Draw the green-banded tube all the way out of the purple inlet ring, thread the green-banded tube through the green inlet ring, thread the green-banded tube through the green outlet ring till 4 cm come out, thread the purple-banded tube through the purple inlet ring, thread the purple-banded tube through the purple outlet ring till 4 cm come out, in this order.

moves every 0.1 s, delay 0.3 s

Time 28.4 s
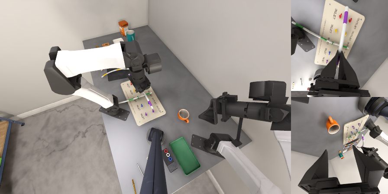C561 R568615288446572544418465456075 L490616335505598521590486542008

L503500428502525489500
L499504425502521489500
L496508426502516490500
L493510428502510490500
L493513429501505491500
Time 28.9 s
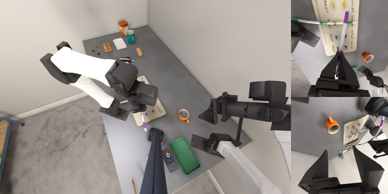C561 R568615288446572544418465456075 L493616309522596517598478500008

L490517436501503491500
L489521445501502492500
L488522459501503492500
L489523472501504493500
L489525484501508494500
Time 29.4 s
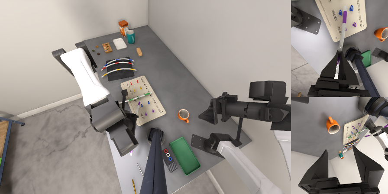C561 R568615288446572544418465456075 L489621284530594515594473481008

L488525493501511495500
L488527496502514496500
L487528497502515497500
L485530497502515499500
L484534497504515502500
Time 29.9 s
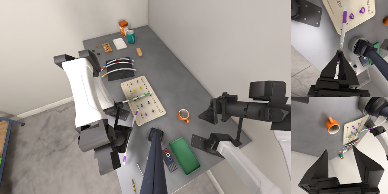C561 R568615288446572544418465456075 L483630278535593514591470470008

L485535497505514504500
L487535497505513506500
L488535498506512507500
L490532498505511507500
L497523499503508505500
